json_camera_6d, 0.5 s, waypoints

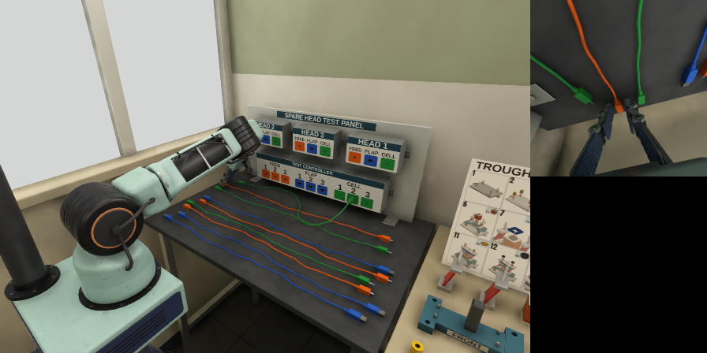R -171 18 1286, -42 61 67, -62 34 -70, 25. Base. Camera 570, -3 -91 -41
{"arm": {"position": [-0.171, 0.018, 1.286], "rotation": [0.658, 0.715, -0.234, -0.623, 0.342, -0.704], "gripper": 0.025}, "base": [0.000, 0.000, 0.000]}

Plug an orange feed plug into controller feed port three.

{"arm": {"position": [-0.171, 0.021, 1.288], "rotation": [0.658, 0.715, -0.235, -0.623, 0.342, -0.704], "gripper": 0.025}, "base": [0.000, 0.000, 0.000]}
